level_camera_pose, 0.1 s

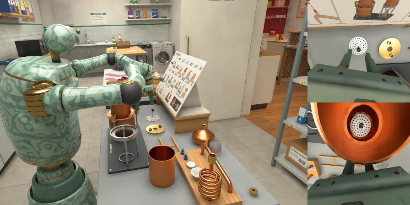R -110 412 990, 0 100 0, -52 0 85, 26. L -23 462 1195, 15 99 -1, -5 0 -100, 40. Base. Camera 582, -1 36 93, 100 3 0
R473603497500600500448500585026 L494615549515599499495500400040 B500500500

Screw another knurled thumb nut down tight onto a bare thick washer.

R473603497500600500499500600012 L494616549
